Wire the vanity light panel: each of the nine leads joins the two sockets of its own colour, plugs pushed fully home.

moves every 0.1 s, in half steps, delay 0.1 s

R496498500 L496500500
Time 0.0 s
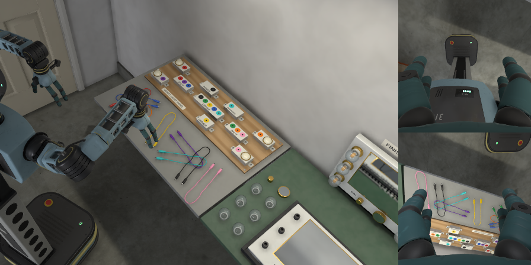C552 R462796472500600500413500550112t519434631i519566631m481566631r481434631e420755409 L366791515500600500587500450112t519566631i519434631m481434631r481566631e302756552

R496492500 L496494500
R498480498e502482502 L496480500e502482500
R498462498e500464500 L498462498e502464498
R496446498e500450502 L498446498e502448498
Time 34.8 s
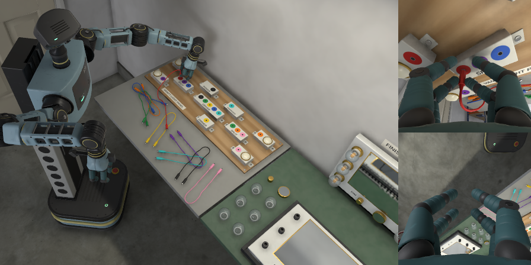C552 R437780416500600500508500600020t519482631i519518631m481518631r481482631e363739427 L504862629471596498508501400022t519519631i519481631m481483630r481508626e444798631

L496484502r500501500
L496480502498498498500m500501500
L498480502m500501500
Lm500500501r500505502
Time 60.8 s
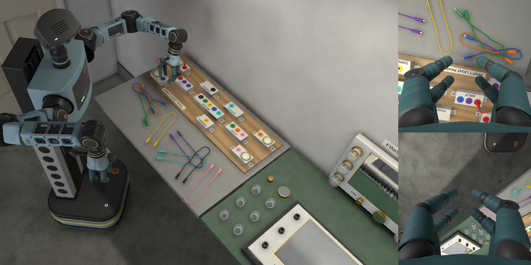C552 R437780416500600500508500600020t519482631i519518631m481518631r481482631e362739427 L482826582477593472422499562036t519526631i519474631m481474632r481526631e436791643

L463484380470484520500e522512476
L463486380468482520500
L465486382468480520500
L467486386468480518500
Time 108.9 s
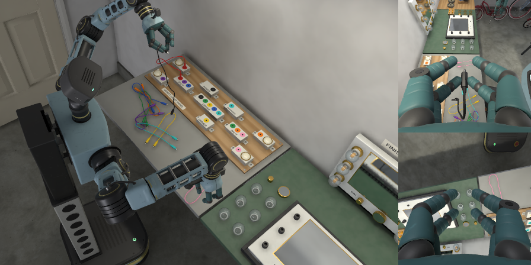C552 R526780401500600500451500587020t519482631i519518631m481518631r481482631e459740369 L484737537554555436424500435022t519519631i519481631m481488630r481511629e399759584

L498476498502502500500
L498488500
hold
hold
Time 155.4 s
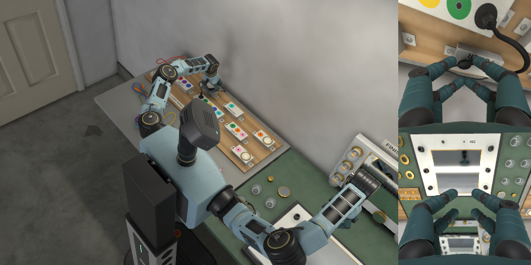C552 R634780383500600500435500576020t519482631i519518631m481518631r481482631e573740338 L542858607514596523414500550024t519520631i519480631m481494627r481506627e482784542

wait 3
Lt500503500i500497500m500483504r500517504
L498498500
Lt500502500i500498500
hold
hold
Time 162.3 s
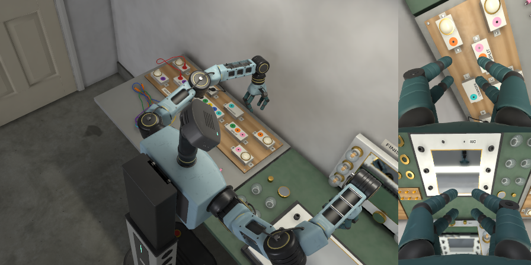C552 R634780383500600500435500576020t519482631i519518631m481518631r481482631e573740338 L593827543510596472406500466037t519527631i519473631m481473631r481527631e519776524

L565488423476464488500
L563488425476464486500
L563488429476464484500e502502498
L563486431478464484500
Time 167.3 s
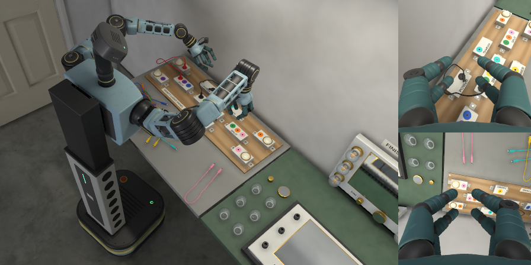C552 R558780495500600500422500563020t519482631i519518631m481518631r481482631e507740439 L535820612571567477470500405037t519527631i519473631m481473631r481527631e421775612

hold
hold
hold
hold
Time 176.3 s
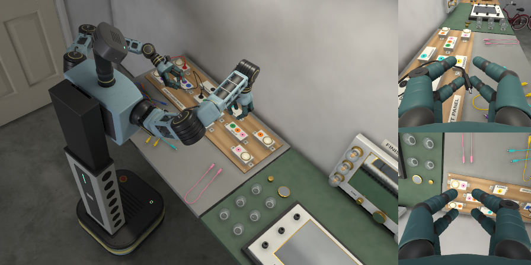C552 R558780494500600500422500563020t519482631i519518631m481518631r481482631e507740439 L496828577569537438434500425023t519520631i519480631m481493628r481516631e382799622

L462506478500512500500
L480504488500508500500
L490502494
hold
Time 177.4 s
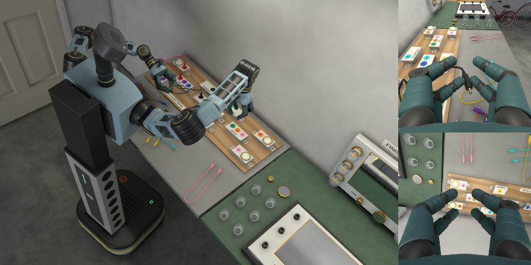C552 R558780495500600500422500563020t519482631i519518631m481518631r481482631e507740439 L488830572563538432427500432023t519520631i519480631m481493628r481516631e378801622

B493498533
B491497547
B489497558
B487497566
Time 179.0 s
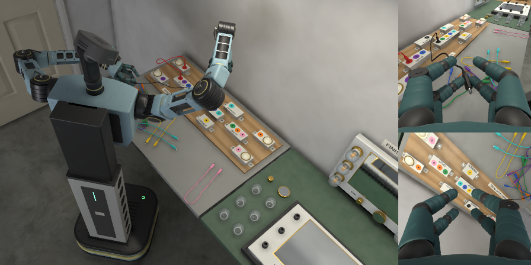C552 R542780551500600500401500516020t519482631i519518631m481518631r481482631e525740477 L442830583588538472470500405023t519520631i519480631m481493628r481516631e322801572

hold
L492508498
L484522496
L470546496500500498500
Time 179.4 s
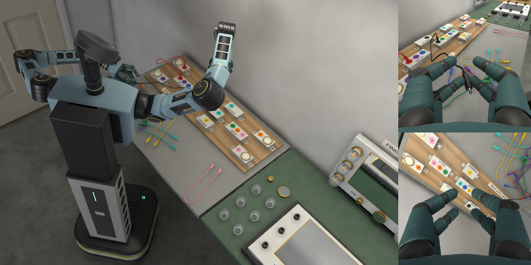C552 R542780550500600500401500516020t519482631i519518631m481518631r481482631e525740477 L442831583588538472470500405023t519520631i519480631m481493628r481516631e322801571

L458568494
L446588495498498496500
L442602495
L444608495e480542462
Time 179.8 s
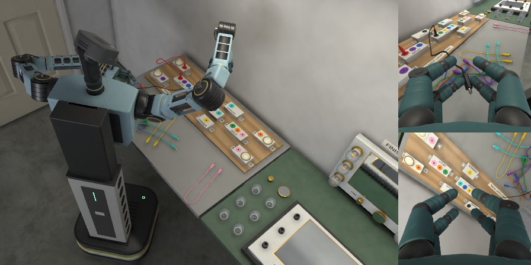C552 R542780550500600500401500516020t519482631i519518631m481518631r481482631e525740477 L436840583589536472470500405023t519520631i519480631m481493628r481516631e318806567

L452606495500500498500e492538470
L474596496500500498500e506538482
L496584496e520540492
L514566498e526536502
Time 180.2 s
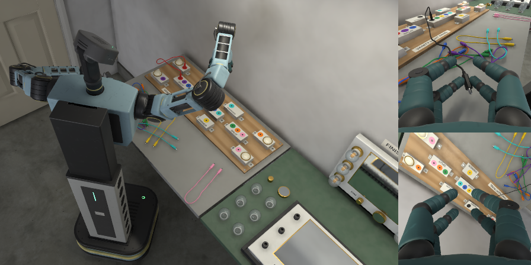C552 R542780550500600500401500516020t519482631i519518631m481518631r481482631e525740477 L428858582590534472471500404023t519520631i519480631m481493628r481516631e316813561

L520550498e528530504
L516534498e520520504
L506524498e512512502
Le506506500
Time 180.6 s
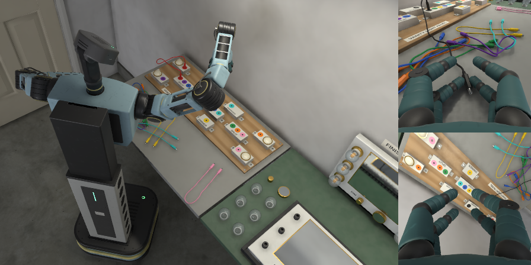C552 R542780550500600500401500516020t519482631i519518631m481518631r481482631e525740477 L431868582590534472470500404023t519520631i519480631m481493628r481516631e321819562

L498504500
hold
hold
hold
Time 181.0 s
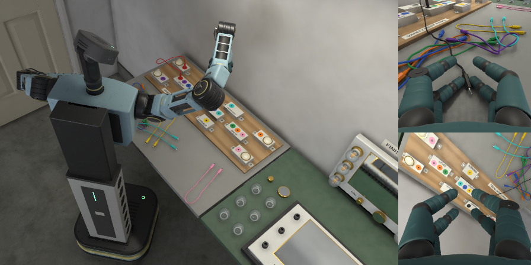C552 R542780550500600500401500516020t519482631i519518631m481518631r481482631e525740477 L431870582590534472471500404023t519520631i519480631m481493628r481516631e322820561

Lm500508496r500491497
Lm500499500r500499500
Lt500502500i500498500m500498500r500502500
Lt500503500i500497500m500497500r500504500
Lt500502500i500498500
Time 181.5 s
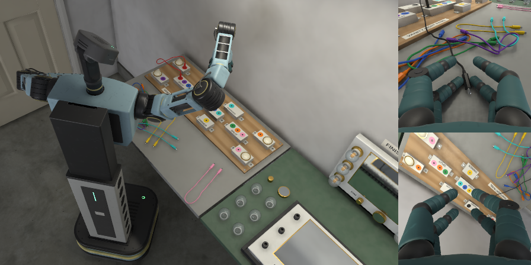C552 R542780550500600500401500516020t519482631i519518631m481518631r481482631e525740477 L431870582590534472471500404026t519521631i519479631m481490629r481518631e321820562

hold
hold
hold
hold
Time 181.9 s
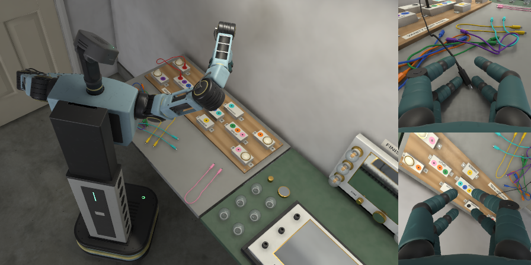C552 R542780550500600500401500516020t519482631i519518631m481518631r481482631e525740477 L431870582590534472471500404028t519522631i519478631m481489628r481520631e321820562

hold
L500496498
L500490498
L498480498
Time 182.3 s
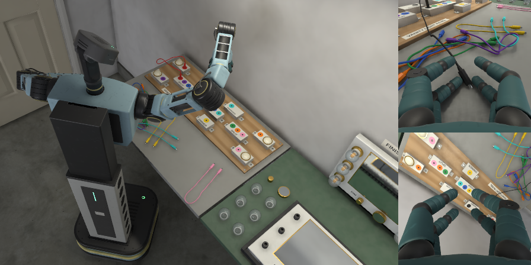C552 R542780550500600500401500516020t519482631i519518631m481518631r481482631e525740477 L431870582590534472471500404028t519522631i519478631m481489628r481520631e322820562

L498468498
L498458498m500493501r500502500
L498454498m500491502
L498458498m500491502
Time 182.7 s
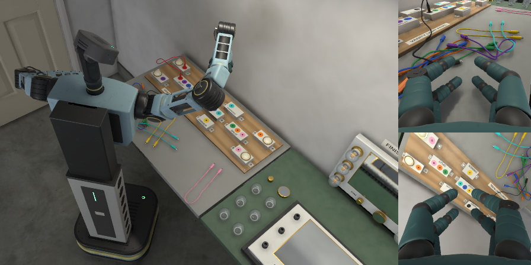C552 R542780550500600500401500516020t519482631i519518631m481518631r481482631e525740477 L431863582590535473471500404028t519522631i519478631m481485629r481521631e319817562

L498466498500500498500m500494502
L500478498m500496501
hold
hold
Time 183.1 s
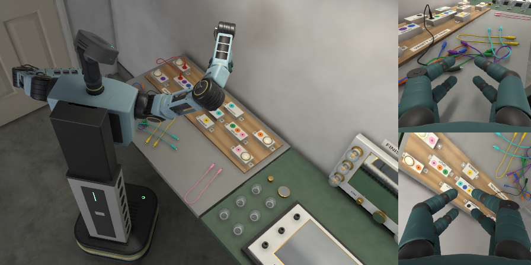C552 R542780550500600500401500516020t519482631i519518631m481518631r481482631e525740477 L431859582590534473471500404028t519522631i519478631m481479631r481522631e318815562

L498498498
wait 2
L498488498t500497499i500505499m500504499r500494498
L498472498t500487495i500520493m500519493r500479492e494480508
L498444498t500495499i500507498m500507498r500492498
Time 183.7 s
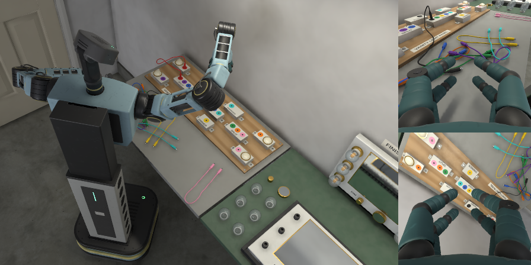C552 R542780550500600500401500516020t519482631i519518631m481518631r481482631e525740477 L431858582590534473471500404024t519521631i519480631m481480630r481520631e318815562

L494420498t500486495i500520491m500521491r500479491
L486396496500502500500t500501501i500500501m500500501r500501501
L470386494500506500500t500505503i500491504m500492504r500509504
L446392491500510502500t500508504i500487506r500512505
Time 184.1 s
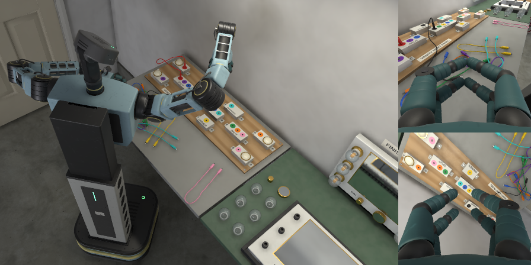C552 R542780550500600500401500516020t519482631i519518631m481518631r481482631e525740477 L430844582590534473471500404001t519511628i519494626m481492627r481507627e315808563

L424406487500514502500
L402430483500518502500
L386452479502522502500
L376468479502522502500
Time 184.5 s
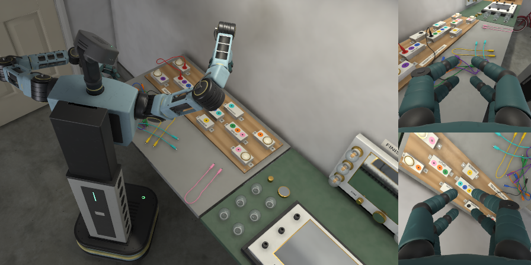C552 R542780550500600500401500516020t519482631i519518631m481518631r481482631e525740477 L416829580587536466464500407019t519518631i519483631m481483631r481517631e307799557

L374474479500522502500
L374476479500522502500
L374478479500522502500
L374478479500522502500
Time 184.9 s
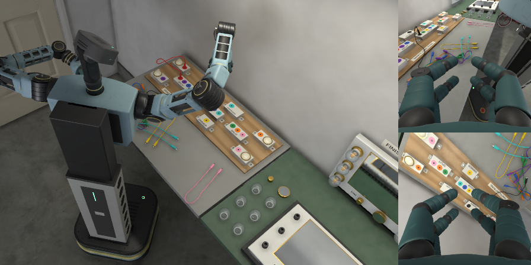C552 R542780550500600500401500516020t519482631i519518631m481518631r481482631e525740477 L395824576582538456453500412019t519518631i519482631m481483631r481518631e299793546

L378478479500520502500
L392482481500518502500
L410484483500516502500
L436490489500512502500
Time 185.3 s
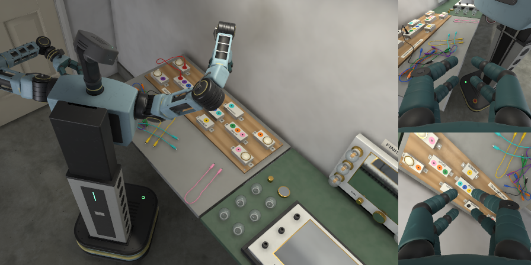C552 R542780550500600500401500516020t519482631i519518631m481518631r481482631e525740477 L375821573576539449444500417019t519518631i519482631m481483631r481518631e295787537

L458494492500510500500
L478496496500506500500
L490498496
hold
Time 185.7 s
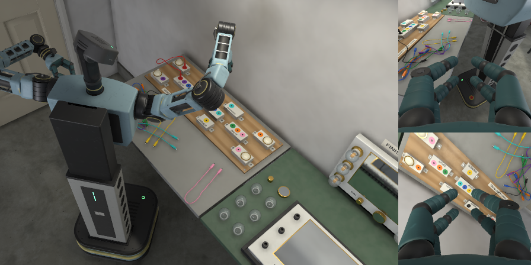C552 R542780551500600500401500516020t519482631i519518631m481518631r481482631e525740477 L368820572574540445440500420019t519518631i519482631m481483631r481518631e294786534

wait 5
L500500498
hold
hold
B501500497
L500500498 B502499489
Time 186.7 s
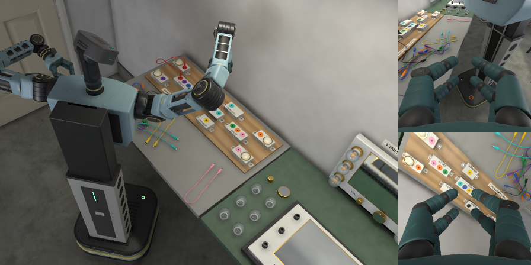C552 R542780550500600500401500516020t519482631i519518631m481518631r481482631e525740477 L368820572573540445440500420019t519518631i519482631m481483631r481518631e294786534

B504497476
B506495463
B508494452
B510493443
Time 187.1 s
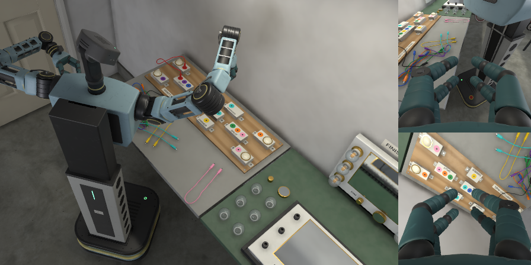C552 R549780539500600500404500526020t519482631i519518631m481518631r481482631e525740468 L378820578567540438432500427019t519518631i519482631m481483631r481518631e301786549

B511492434
B512491428
B513490424
B513490422
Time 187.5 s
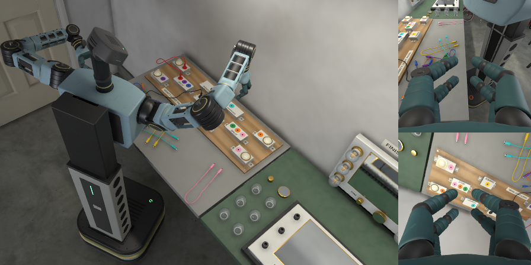C552 R561780515500600500411500546020t519482631i519518631m481518631r481482631e523740450 L402820588553540425418500442019t519518631i519482631m481483631r481518631e320786575

B513490422
B512490425
B512491430
B511492436
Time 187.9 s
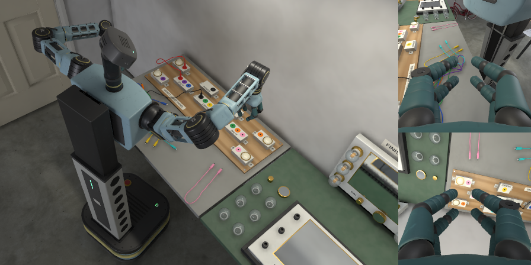C552 R568780490500600500422500562020t519482631i519518631m481518631r481482631e519740436 L426820593537540416408500460019t519518631i519482631m481483631r481518631e340786594

B509493444
L498500500 B507494455
B506496466
B504498478
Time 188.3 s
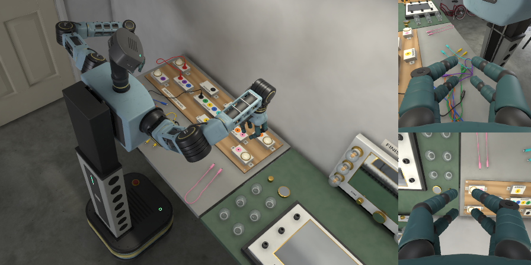C552 R570780468500600500433500574020t519482631i519518631m481518631r481482631e511740421 L447820593523540411403500475019t519518631i519482631m481483631r481518631e366786610

hold
hold
hold
hold
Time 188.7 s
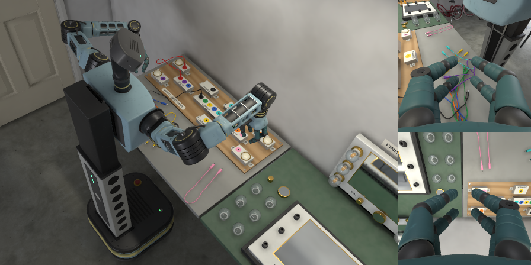C552 R569780466500600500434500575020t519482631i519518631m481518631r481482631e510740420 L448820593521540411403500477019t519518631i519482631m481483631r481518631e368786611

hold
hold
L498510498498502500500
L498526498498504500500
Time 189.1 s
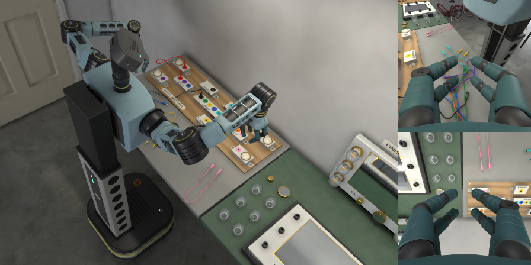C552 R570780466500600500434500575020t519482631i519518631m481518631r481482631e510740420 L449820593521540411403500477019t519518631i519482631m481483631r481518631e368786611

L498548500496508498500
L500568500494512498500
L500580502492514498500
L500586500492514498500
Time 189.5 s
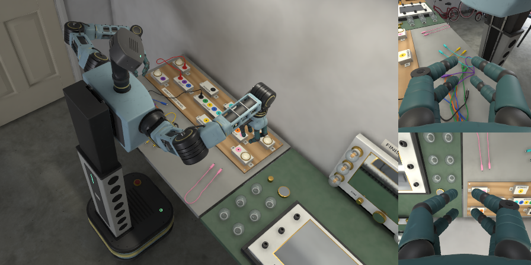C552 R569780466500600500434500575020t519482631i519518631m481518631r481482631e510740420 L449829593517536408402500482019t519518631i519482631m481483631r481518631e371789613

L498586500492514498500
L498586498492514500500
L500586500492514500500
L500586500494514500500
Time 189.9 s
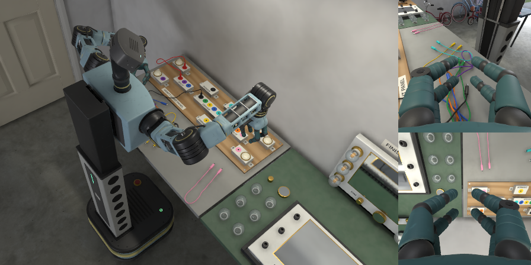C552 R569780466500600500434500575020t519482631i519518631m481518631r481482631e510740420 L449844593509531405400500490019t519518631i519482631m481483631r481518631e378796616

L500578500494514500500
L500568498496512500500
L500552498496508500500
L498536498498506500500
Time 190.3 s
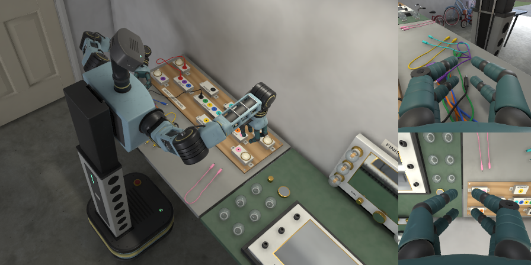C552 R570780466500600500434500575020t519482631i519518631m481518631r481482631e510740420 L449857593501526404400500498019t519518631i519482631m481483631r481518631e386805617

hold
hold
hold
L500500500
hold
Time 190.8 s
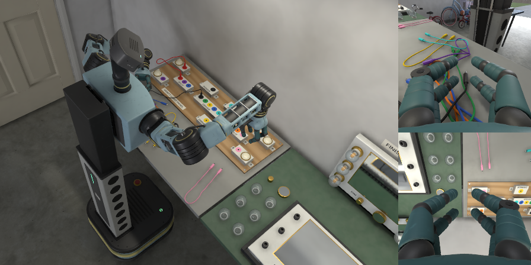C552 R569780466500600500434500575020t519482631i519518631m481518631r481482631e510740420 L448860593500526403400500500019t519518631i519482631m481483631r481518631e389808617

hold
L498500498504500500500
L498500496510500500500
L498500494520498500500
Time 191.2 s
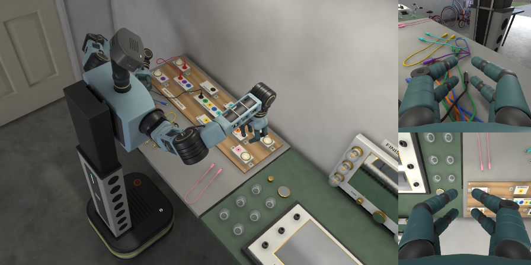C552 R569780466500600500434500575020t519482631i519518631m481518631r481482631e510740420 L449860593500528404400500500019t519518631i519482631m481483631r481518631e389807617

L498502490528498500500
L496504488536498500500
L496506486542498500500
L496506486546498499500
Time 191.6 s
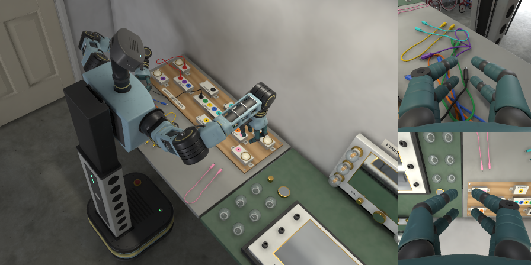C552 R569780466500600500434500575020t519482631i519518631m481518631r481482631e510740420 L448862592500546411400499499019t519518631i519482631m481483631r481518631e384802617

L496506486546498499500
L496508486544498499500
L498510486542496500500
L498510488536496500500
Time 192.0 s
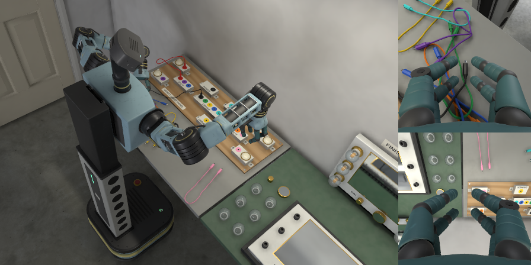C552 R569780466500600500434500575020t519482631i519518631m481518631r481482631e510740420 L448864590501566425400500498019t519518631i519482631m481483631r481518631e379798616

L498512488532498500500
L498516490526498500500
L498518490520500500500
L498518492514500500500
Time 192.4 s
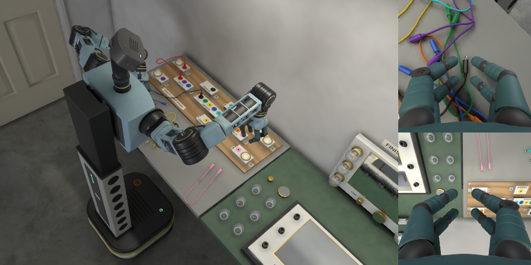C552 R569780466500600500434500575020t519482631i519518631m481518631r481482631e510740420 L448867588502579439400500496019t519518631i519482631m481483631r481518631e376795615

L498514494
L498510498
hold
hold
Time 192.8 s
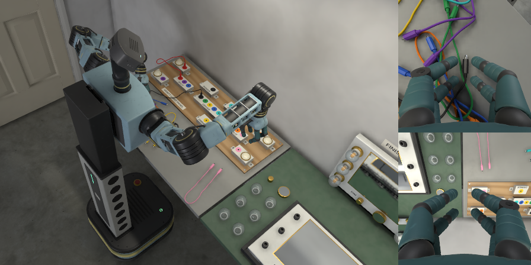C552 R569780466500600500434500575020t519482631i519518631m481518631r481482631e510740420 L448869588502581442400500497019t519518631i519482631m481483631r481518631e376796615

hold
L500488498498500500500
L500480498494500500500
L500476498486502500500
L500480496476502500500
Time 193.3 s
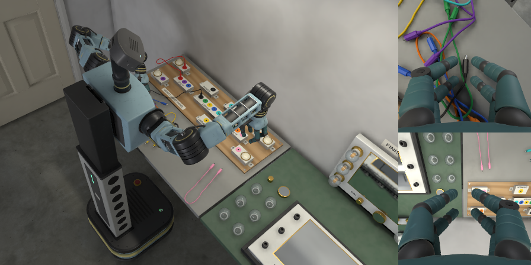C552 R569780466500600500434500575020t519482631i519518631m481518631r481482631e510740420 L448867587502580440400500497019t519518631i519482631m481483631r481518631e376795615

L500486496466502498500
L498494494462500498500
L498500494460500498500e522516508
L498504494460500498500
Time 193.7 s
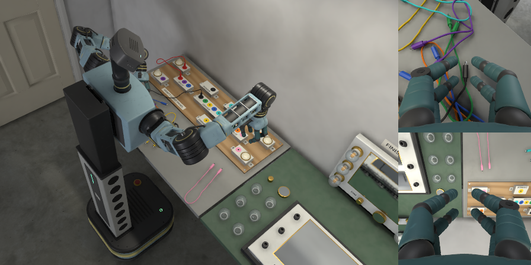C552 R569780466500600500434500575020t519482631i519518631m481518631r481482631e510740420 L448865587502569428400500497019t519518631i519482631m481483631r481518631e377797615

L498506496460500498500
L498508496462500498500
L498510494464502500500
L498512494466502500500
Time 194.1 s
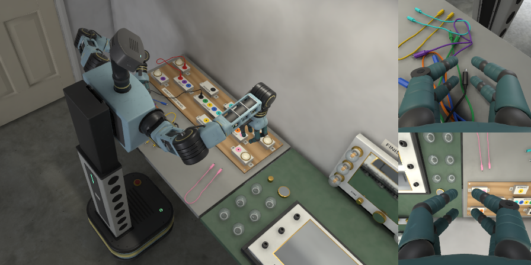C552 R569780466500600500434500575020t519482631i519518631m481518631r481482631e510740420 L448865586502550413400500497019t519518631i519482631m481483631r481518631e381801617

L498512494470500500500
L498514496474500498500
L498518496480500498500
L498522496484500500500
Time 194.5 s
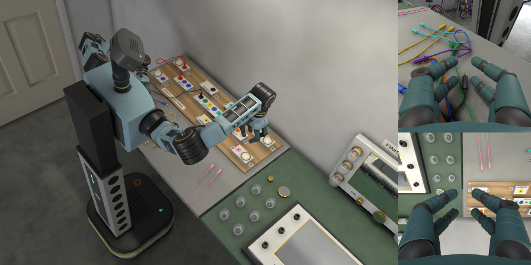C552 R569780466500600500434500575020t519482631i519518631m481518631r481482631e510740420 L448867585502533406400500498019t519518631i519482631m481483631r481518631e386806617

L498520496
L498516498496500500500
hold
hold
